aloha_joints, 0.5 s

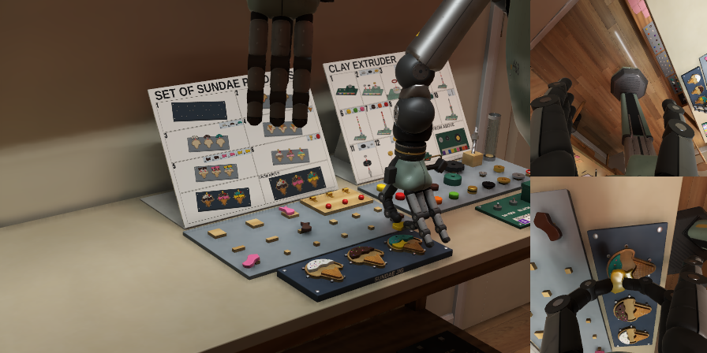R joints 36 101 -93 119 -34 -15 -28, 202 -502 53, 1 1 -100, -61 79 1, 12, tips 0 -17 129, 23 95 136, 0 12 131, -23 97 134. L joints 152 32 -127 114 -72 47 -108, 448 185 507, 0 0 -100, 0 -100 0, 126, tips 0 76 145, 23 -74 147, 0 -74 147, -23 -74 147. Torso joints 812. Base. Camera 434 1120 765, 3 -93 -36, -100 -4 4
[2.661, 0.553, -2.214, 1.985, -1.250, 0.818, -1.877, 1.00, 0.000, 0.076, 0.145, 0.023, -0.074, 0.147, 0.000, -0.074, 0.147, -0.023, -0.074, 0.147, 0.636, 1.754, -1.624, 2.071, -0.599, -0.256, -0.489, 0.09, 0.000, -0.017, 0.129, 0.023, 0.095, 0.136, 0.000, 0.012, 0.131, -0.023, 0.097, 0.134, 0.812, 0.000, 0.000, 0.000]

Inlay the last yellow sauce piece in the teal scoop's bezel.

[2.661, 0.553, -2.214, 1.984, -1.250, 0.818, -1.878, 1.00, 0.000, 0.076, 0.145, 0.023, -0.074, 0.147, 0.000, -0.074, 0.147, -0.023, -0.074, 0.147, 0.571, 1.741, -1.683, 2.071, -0.464, -0.297, -0.744, 0.07, 0.000, -0.016, 0.128, 0.023, 0.099, 0.132, 0.000, 0.011, 0.130, -0.023, 0.099, 0.132, 0.812, 0.000, 0.000, 0.000]
